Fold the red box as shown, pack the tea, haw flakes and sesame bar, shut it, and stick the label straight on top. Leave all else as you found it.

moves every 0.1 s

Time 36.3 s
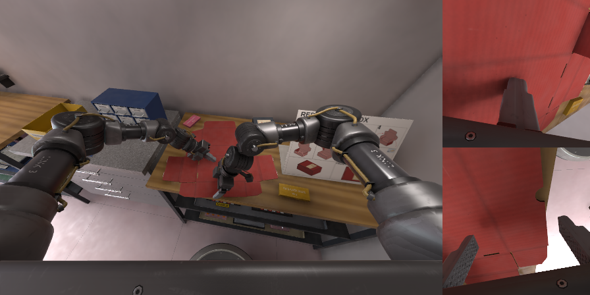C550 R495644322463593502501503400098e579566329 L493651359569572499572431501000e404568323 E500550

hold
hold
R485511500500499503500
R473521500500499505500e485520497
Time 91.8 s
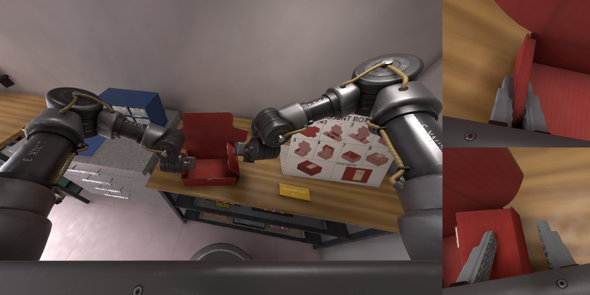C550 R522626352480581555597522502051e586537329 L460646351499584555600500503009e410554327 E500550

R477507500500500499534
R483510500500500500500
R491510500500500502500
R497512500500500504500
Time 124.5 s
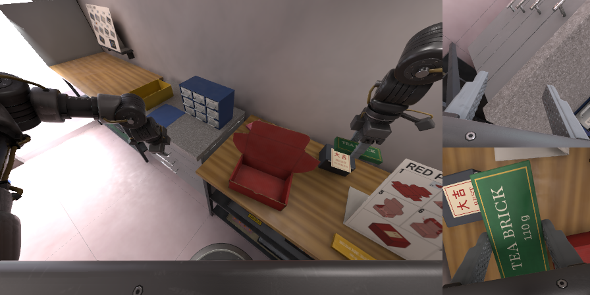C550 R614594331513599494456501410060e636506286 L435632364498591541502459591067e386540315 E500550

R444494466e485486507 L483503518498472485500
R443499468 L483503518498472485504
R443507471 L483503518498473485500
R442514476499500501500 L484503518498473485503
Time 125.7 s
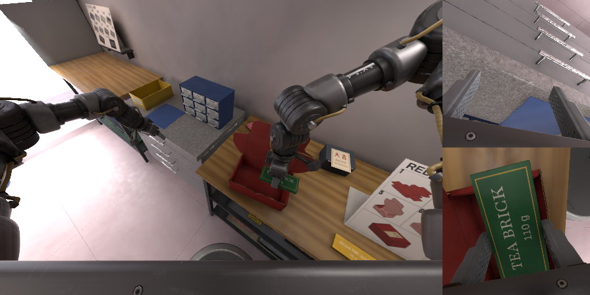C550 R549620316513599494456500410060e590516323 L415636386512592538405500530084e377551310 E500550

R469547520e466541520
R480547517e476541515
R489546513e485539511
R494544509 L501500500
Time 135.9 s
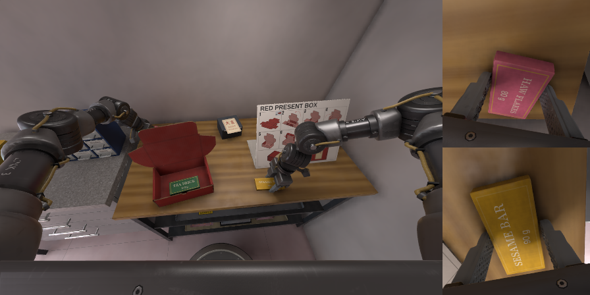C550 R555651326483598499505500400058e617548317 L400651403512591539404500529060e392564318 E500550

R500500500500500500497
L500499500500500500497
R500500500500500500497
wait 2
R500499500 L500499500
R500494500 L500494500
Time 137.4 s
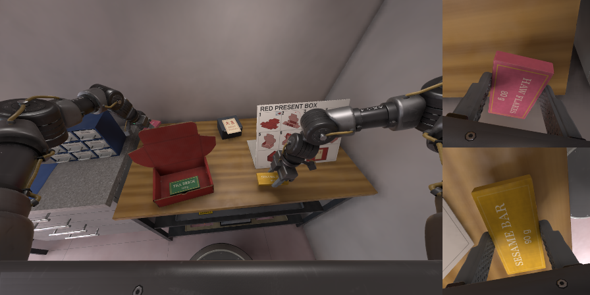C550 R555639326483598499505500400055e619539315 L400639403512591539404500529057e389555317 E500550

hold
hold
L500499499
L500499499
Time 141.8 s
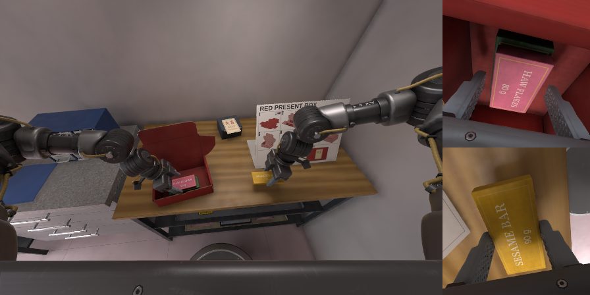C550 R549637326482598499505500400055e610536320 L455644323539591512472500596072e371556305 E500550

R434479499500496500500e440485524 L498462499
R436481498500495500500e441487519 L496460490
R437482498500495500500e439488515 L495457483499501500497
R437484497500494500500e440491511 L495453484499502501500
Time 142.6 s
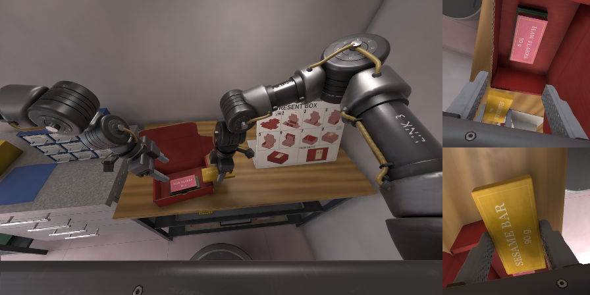C550 R494625324483599496520499402055e562529329 L453605318536593509477499597066e369528300 E500550

R436502497500495501500e438506493 L494443510499505504497
R435506497501494501500 L492445518499505504500
R439511498501494500500 L489450524499506504497
R454519501 L487457532499506504500e512472496
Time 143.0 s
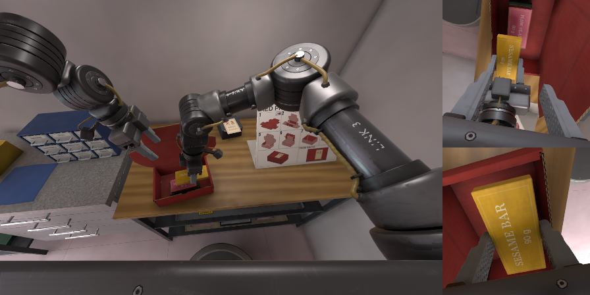C550 R469627323484599495527499404055e537533325 L450583324531595506484499599060e371514296 E500550

R472527504 L485466539499506505497
R485530505 L484476547499506505500e523476507
R492528504 L484485551500506505497e527478510
R496524503 L483495555500505505500e530484515
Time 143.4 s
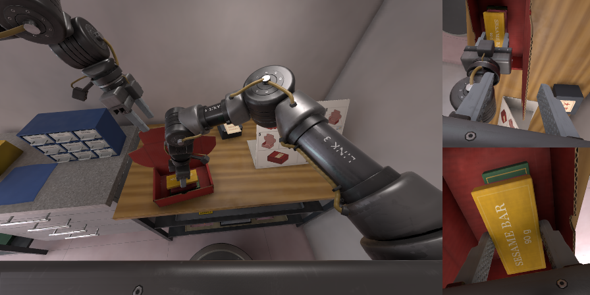C550 R460636324484599495528499404055e527542322 L444573339527596502492500600054e379504297 E500550

R498520502500500501514 L482503556500504504497e533493522
R500512501 L482510557500503503500e535500526
R501503501 L484512553501503503497
R501493500 L491509535
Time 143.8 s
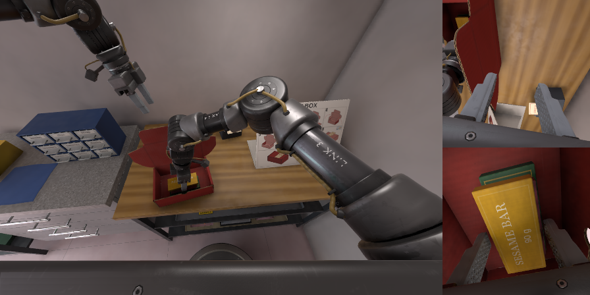C550 R459643324483598494528499404066e526546322 L437574361523597500497501600048e393503307 E500550

R500484500 L496505515501501502497
R500475499 L499502501
R501468498 L499501498501500501497
R508467494e511473502 L500500500
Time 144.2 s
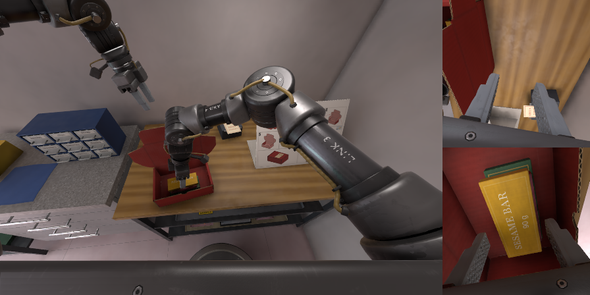C550 R459634324483598495528500404069e528540323 L435576367521598500499500600042e396503309 E500550

R517470491500501501497 L501500501500500500500
R533479497499505507500
R545489507498509514500
R553495517497511518497
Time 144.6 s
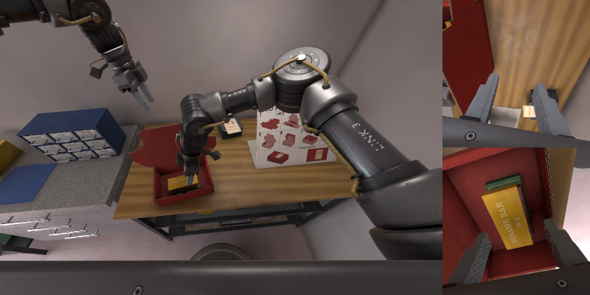C550 R471625324474597496522502403066e546534328 L435576367521598500499500600042e396503309 E500550

R553497523496512519500e596516510 L502500501500500500497
R548497527496511518497e589518500
R545496530497510516500 L499500499
R544495534498508512497
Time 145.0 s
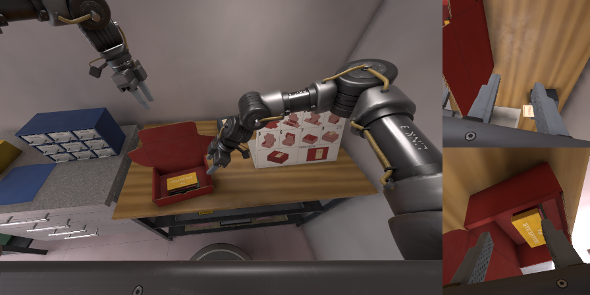C550 R490623334451587497507500400060e582540330 L435575367521598500499500600039e396503308 E500550

R544494538499505508500
R543495540499503504497
R539495539500501502500
R524497525500500500497
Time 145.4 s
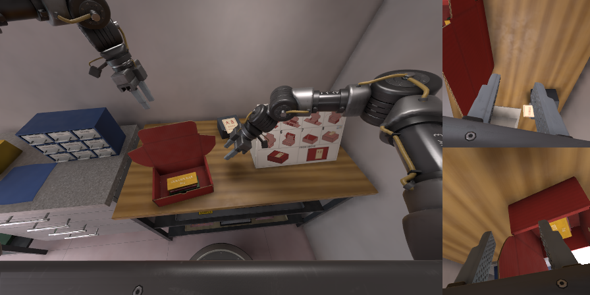C550 R507621349444583499501499400054e600543325 L435575367521598500499500600039e396503308 E500550

R509499511
R500500501500500500497
hold
R500500499500500500497
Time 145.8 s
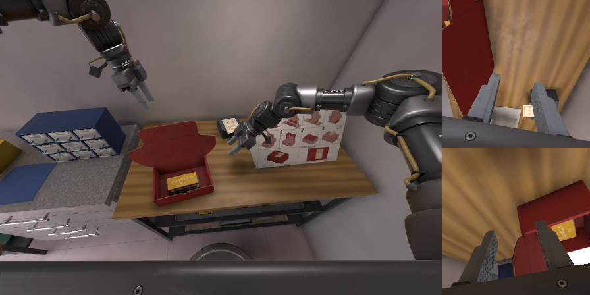C550 R510620352444583499502500400048e601543325 L435575367521598500499500600039e396503309 E500550

hold
R500500500500500500497 L500500500
L500501501
R500500500500500500497
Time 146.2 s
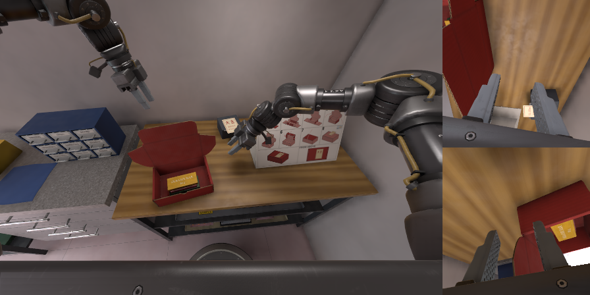C550 R509620352444583499502499400042e601542325 L435575367521598500499500600039e396503309 E500550

hold
R500500500500500500497
hold
hold
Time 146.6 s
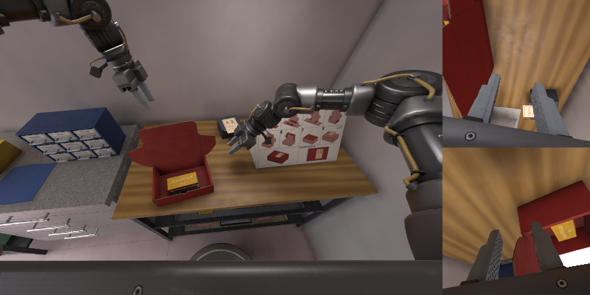C550 R509620352444583499502499400036e601543325 L435575367521598500499500600039e396503309 E500550

B496500504
B485500516
B469499533
L497497494 B454498549
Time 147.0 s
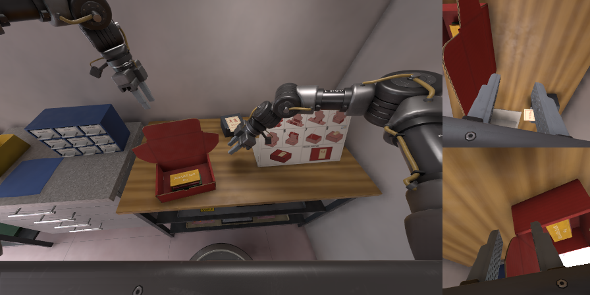C550 R509621351444583498502499400036e599542322 L435576367521598499499501600039e394503303 E500550

R496495493 B445497559
L496496490 B441497562
B444497559
B453498549
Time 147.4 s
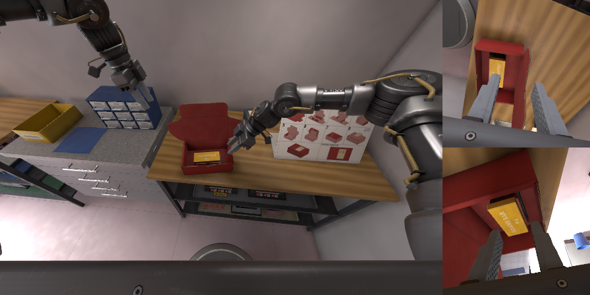C549 R509619353444583499502500400036e602543327 L435574367521598501499499600039e397503310 E500550

R504504505 B467499534
L504504508 B483500516
R503502503 L503502505
R502501502500500500500
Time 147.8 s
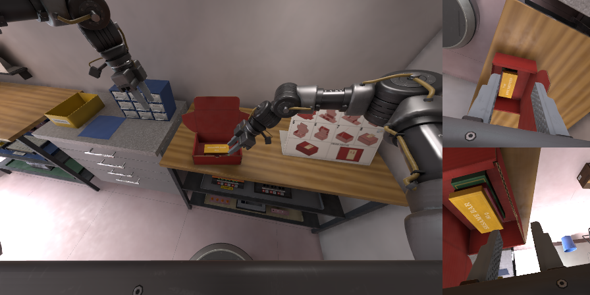C550 R509620352444583499502500400036e601542325 L435575367521598501499500600039e396503309 E500550

hold
hold
hold
hold
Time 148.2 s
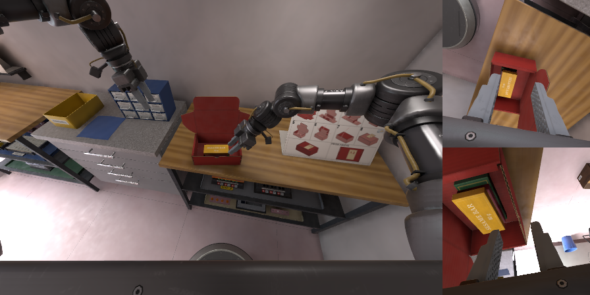C550 R509620352444583499502500400036e601542325 L435575367521598500499500600039e396503309 E500550

hold
hold
R498513500 L518504508501500499500
R495525499 L535507516502500499500
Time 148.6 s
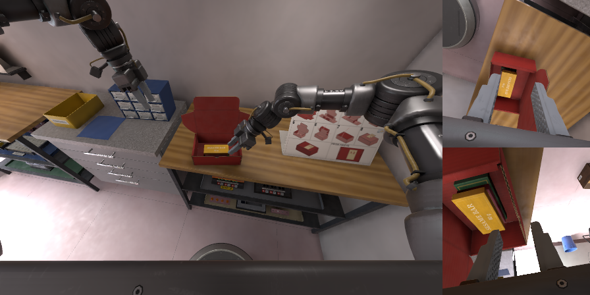C550 R509622352444583499502500400036e601543325 L437575368521598501498500600039e397503310 E500550

R494534499 L546510522503500498500
R495534500500500500493 L547510523503500498500
R491530500 L546510522503500498500
R488523499 L544509521504500498500
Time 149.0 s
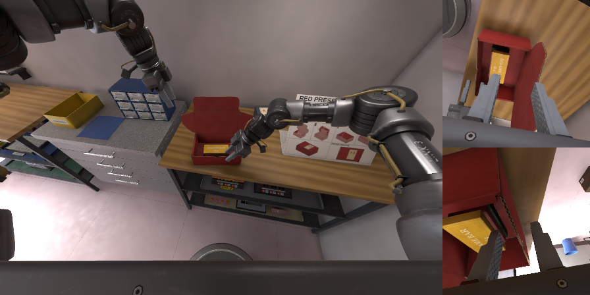C550 R507634352444583499502499400035e596553326 L453579376523597504499497600039e410507317 E500550

R490513499501501500493 L544509521504500498500
L545509521504500498500
R500500501500500500493 L546509522503500498500
L544512521503500498493
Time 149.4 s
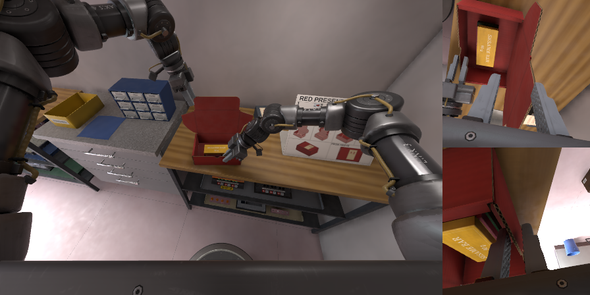C550 R504638352444583499501500400015e595555327 L473583386526596509498491600039e426512323 E500550

R500499500500500500494 L533523514
L520536507
R499500501500500500497 L509534502499501500493
L507534498
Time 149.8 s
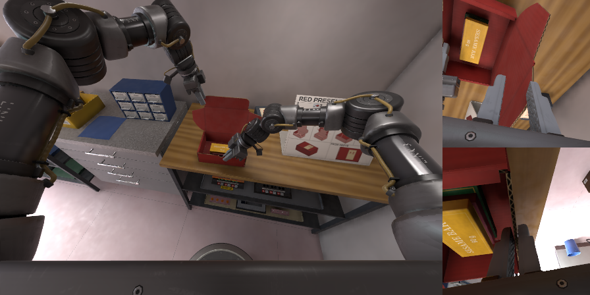C549 R505638353445583501500501400007e595556328 L481587392528595514497486599027e433518327 E500550

L507528499496502501493
R500501500 L508513500
R499501498 L504504497498501500493
hold
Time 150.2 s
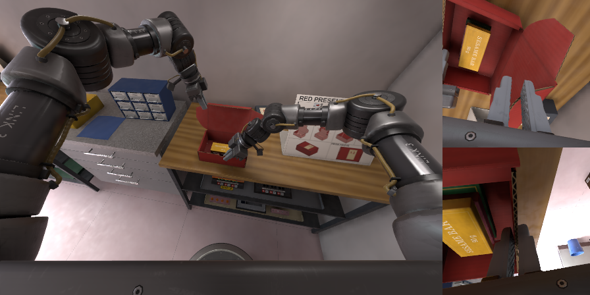C550 R505638352445583501499501400007e595555326 L482593391527596512498488599014e434521326 E500550

L501502498498501500495
R497501498499497501497
R497501497499497501504 L503503499499501500497
hold
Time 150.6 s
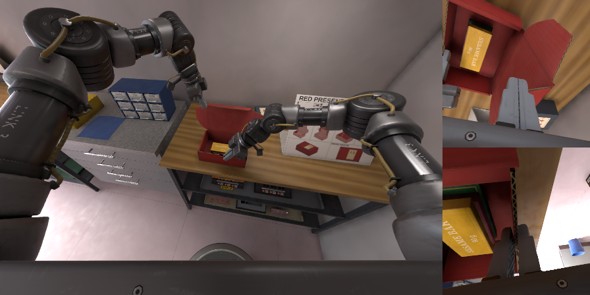C550 R505638353445583502498501400007e595555327 L482593391527596511498489599000e435521327 E500550

hold
hold
hold
L502503498503501499500e488497499
L502504497509501499500
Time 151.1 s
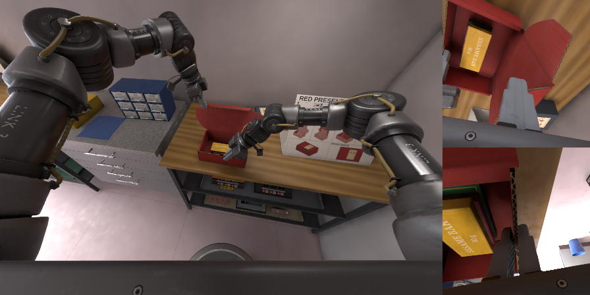C550 R505638353445583502498501400007e595555327 L482594391527596512498488599000e433520326 E500550

L501504495515501500500
L502503495517501500500
L503502496518501499500
L503502496517501499500
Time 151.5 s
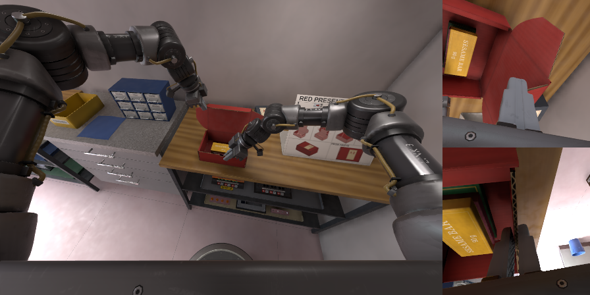C550 R505638353445583502498501400007e596555327 L482595389526592530498469595000e420519325 E500550

L503502495517501499500
L503502495518501499500
R497502497 L503501495518501499500
L503501495518501500500e489503498
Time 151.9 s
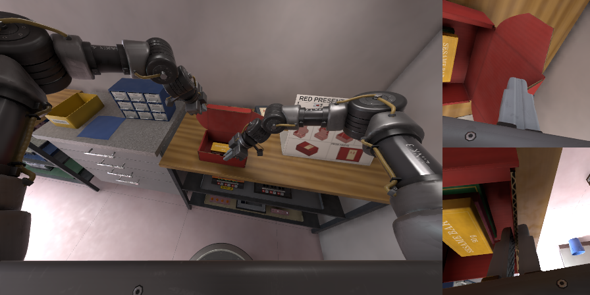C550 R505638353444583502498501400007e596555327 L482595388526580554498444583000e412521323 E500550

L503501495517501500500e492504499
L504501495517502500500e491506499
L504501495511502499519e494506500
L503501497500502499500
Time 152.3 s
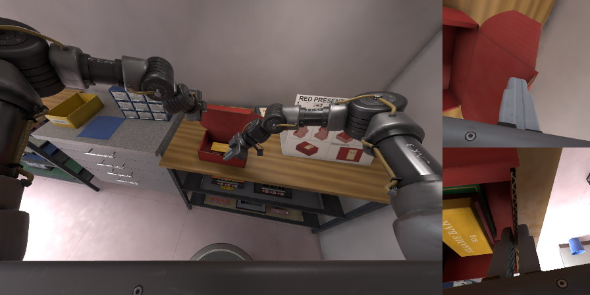C550 R505638353444583502498501400007e596555327 L482595386525567570499428569000e409522323 E500550

L503500499491501499538
L503499500486501499500
L503500500485501500537
L502501501486501500500
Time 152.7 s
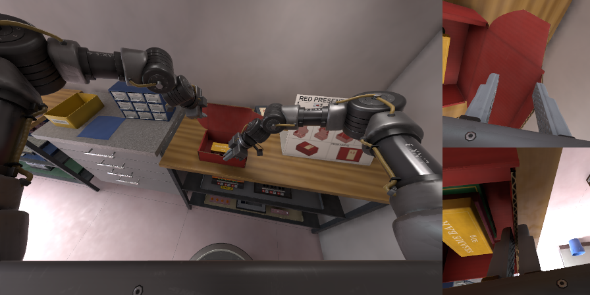C550 R505638353445583502498501400007e595555327 L482595387526576559498439579050e410521323 E500550

L502502504486501502526
L501505506487499505500
L499507510488496509520
L499511513488495512500
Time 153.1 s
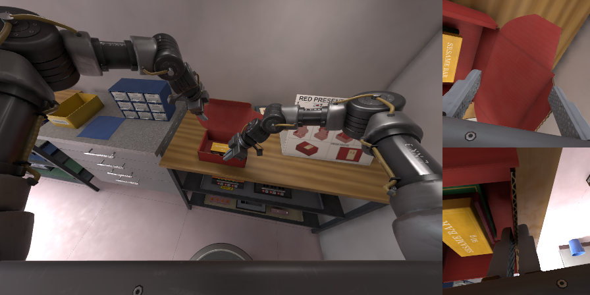C550 R505638353445583502498501400007e595555327 L483596389520586546499453588090e419519325 E500550

L499511516488494514520
L500511516488494514500
L500511506491495511500
L500513487494498506500
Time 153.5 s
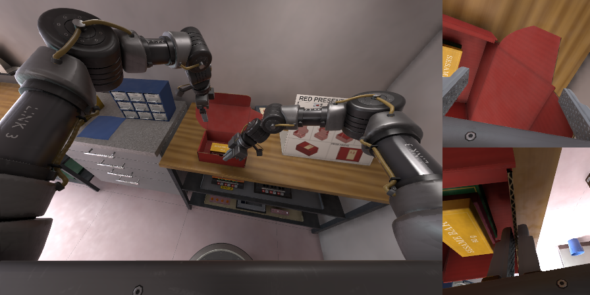C550 R504638352445583502498501400007e594555327 L482600394502594534498466594110e441521326 E500550

L499519473
L500526469499501501500e485505502
L501531476502502501500e487509503
L503532486506502501500e490512503
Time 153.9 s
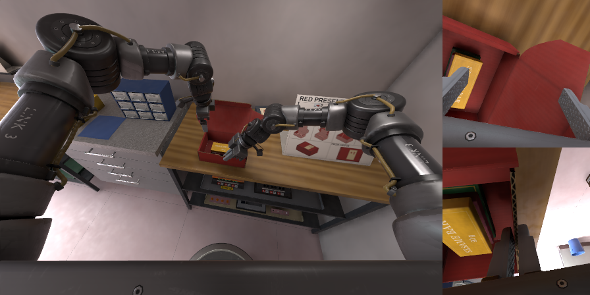C550 R505638352444583502498501400005e596555327 L483608384500594534498466594110e437523327 E500550

R499501499499497500504 L501528498510501501500
R500501499499498500504e498498501 L499524507513501500500
Re498497501 L498517514516500500500
L498511516517500500500
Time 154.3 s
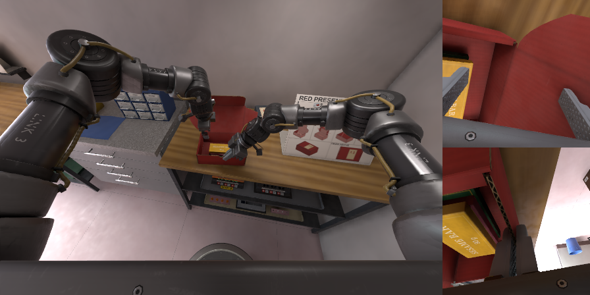C550 R504638352444583500499500400003e595555327 L483618386499587550499450587110e434529329 E500550

L499506516517500500500
R499501499500498500504 L500502515516500500500
L499499511512500500500
L500498506506500500500
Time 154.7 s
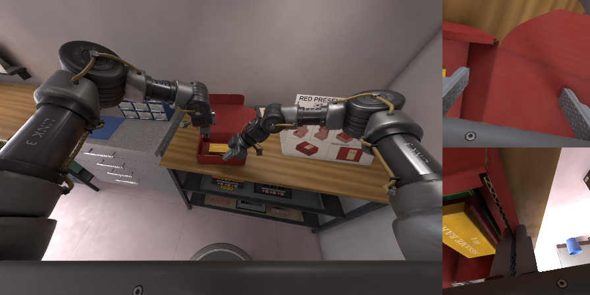C550 R504638352444583501499500400003e595555327 L483619391499575566499434575110e434533329 E500550

hold
hold
hold
L500487488488500500500
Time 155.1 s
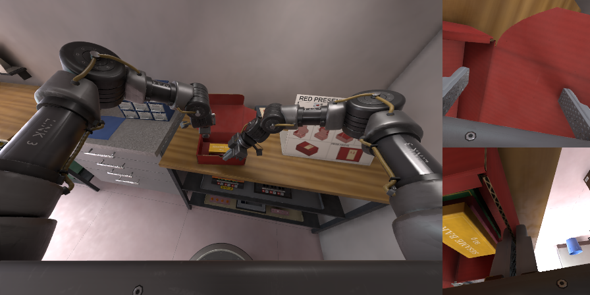C550 R504638352444583501499500400003e595555327 L483619392499574568499432574110e434533329 E500550

L500474476476500500500
L500460471470500500500e499462491
R500500498500498500514 L500454472469500500500e506463490
R504495499 L500446475472500500500e512463489
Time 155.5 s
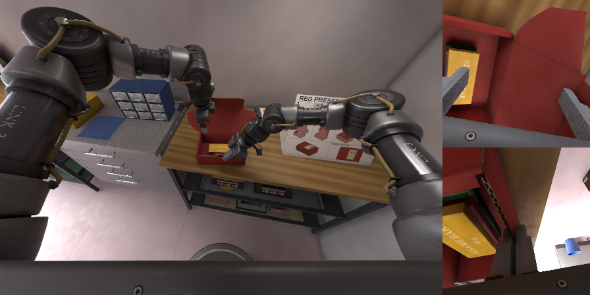C550 R504638352444583500500500400003e595555327 L483606382499592539499461592110e434520326 E500550

R508488499499499500523 L500446478476502500495e514466488
R514479500 L495462489487512501500
R519473501501498500500 L490481500496523502493
R522473507506488500500 L485496508502530503493
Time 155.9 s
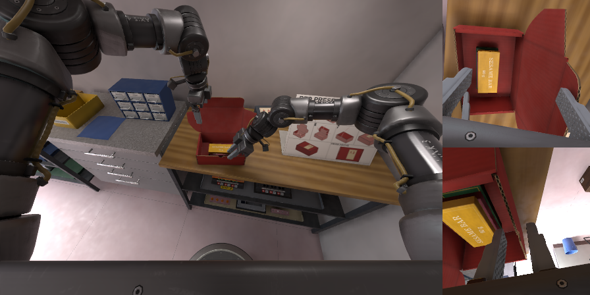C550 R510629352444583499503501400026e599550326 L480591378502598520519480596100e435511323 E500550

R522477514510478500500 L484499511504532503493
R522480518513472500500 L484499511505532503500
R522481518514471500504e497474499 L485499510505532502495
R521481517514471500500 L486499509505531502500
